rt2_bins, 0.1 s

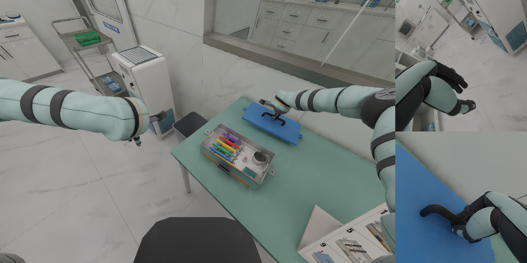R 643 -411 66, 0 0 -100, 65 -76 0, 0, tips 11 34 104, 18 42 105, 3 43 104. L 387 204 226, 0 0 -100, -64 -76 0, 24, tips 12 -21 105, 18 -57 105, 4 -57 105. Base. Head 0 44. Camera 143 -1 580, 62 0 -78, 0 -100 0

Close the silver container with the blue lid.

0 126 129 142 128 128 128 255 128 128 128 128 128 128 128 128 128 128 128 128 128 128 128 182 128 128 128 128 128 128 128 128 128 128 128 128 128 128
